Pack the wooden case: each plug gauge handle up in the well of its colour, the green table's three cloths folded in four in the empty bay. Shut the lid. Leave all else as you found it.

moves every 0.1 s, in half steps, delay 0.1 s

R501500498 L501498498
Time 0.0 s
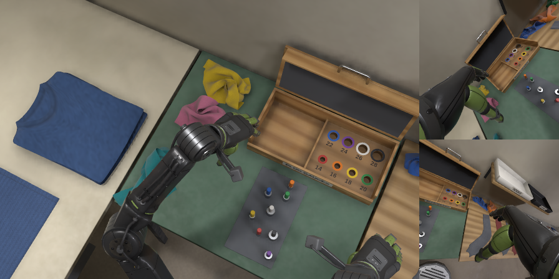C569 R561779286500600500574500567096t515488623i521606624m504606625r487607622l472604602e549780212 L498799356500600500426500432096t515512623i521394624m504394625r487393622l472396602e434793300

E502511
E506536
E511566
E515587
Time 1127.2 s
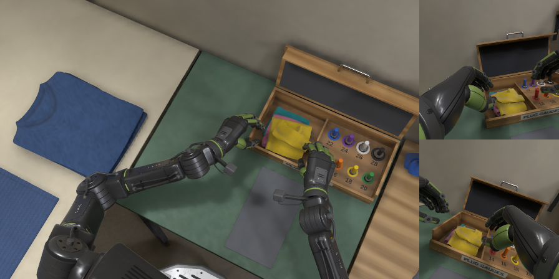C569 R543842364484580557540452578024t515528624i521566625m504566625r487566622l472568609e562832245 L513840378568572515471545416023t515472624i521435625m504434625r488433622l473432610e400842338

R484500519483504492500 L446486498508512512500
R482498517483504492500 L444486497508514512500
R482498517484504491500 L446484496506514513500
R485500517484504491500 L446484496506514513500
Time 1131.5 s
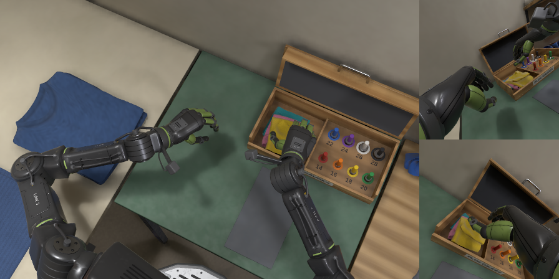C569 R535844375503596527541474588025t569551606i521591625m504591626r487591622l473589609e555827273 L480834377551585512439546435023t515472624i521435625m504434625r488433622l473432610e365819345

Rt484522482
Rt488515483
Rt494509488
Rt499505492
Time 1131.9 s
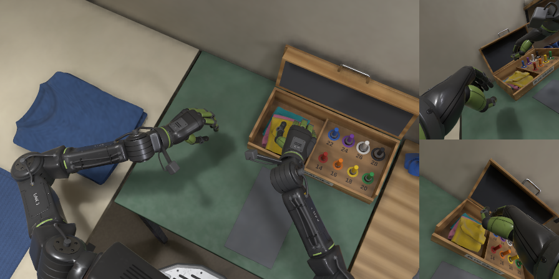C569 R535844375503596527541474588000t552582585i521591625m504591626r487591622l472593608e555827273 L480834377551585512439546435023t515472624i521435625m504434625r488433622l473432610e365819345

Rt502503494
R498504504498500501500l501500500
R496510512499502503500t502501497l501499501
R494514519499502503500
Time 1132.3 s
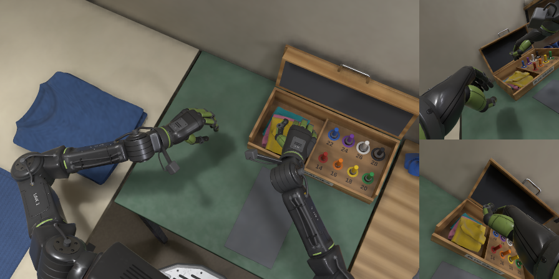C569 R535844375502596526541475588000t551587576i521591625m504591626r487591622l472593608e554827273 L480834377551585512439546435023t515472624i521435625m504434625r488433622l473432610e365819345

R493520524498502504500t501500499l501500500
R490520528499504506500t501500499l500501500e483498524
R490522528501504504500
R492522527499502503500
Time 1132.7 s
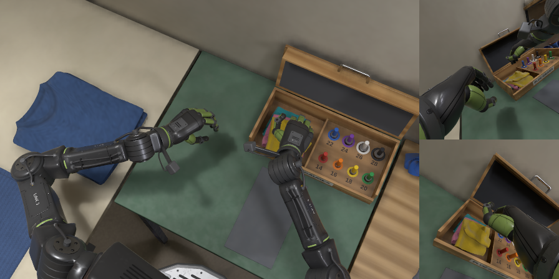C569 R534849381500597525543478587000t553588574i521591625m504591626r487591622l473592608e551827278 L480834377551585512439546435023t515472624i521435625m504434625r488433622l473432610e365819345

R492522527499502503500
R495522525499502503500
R496526522499502503500
R501530519501502502500
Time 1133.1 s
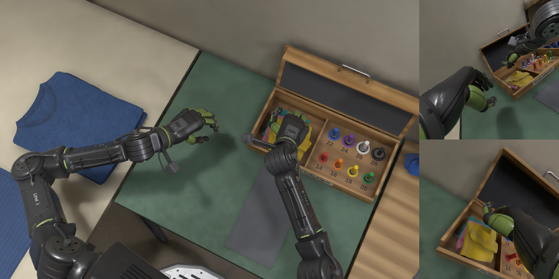C569 R532855387498597524545480587000t553588574i521591625m504591626r487591622l472592608e546828282 L480834377551585512439546435023t515472624i521435625m504434625r488433622l473432610e365819345

R505532514501502502500
R504526509
R505518507
hold
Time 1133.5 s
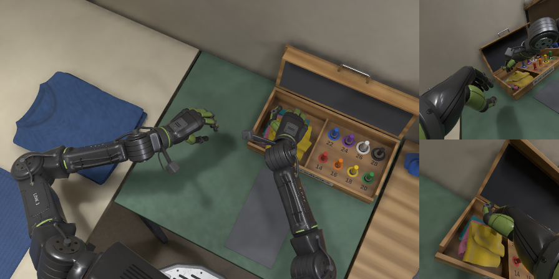C569 R532861391497597524547480586000t553588574i521591625m504591626r487591622l472592608e543829284 L480834377551585512439546435023t515472624i521435625m504434625r488433622l473432610e365819345

hold
hold
R501500497
R501502497
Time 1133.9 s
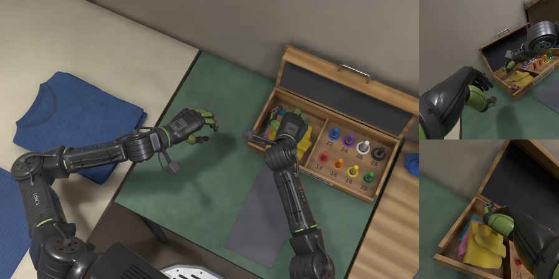C569 R533863392497597524547480586000t553588574i521591625m504591626r487591622l472592608e543829284 L480834377551585512439546435023t515472624i521435625m504434625r488433622l473432610e365819345

R499504498
R499506498
R501506497
R501506497
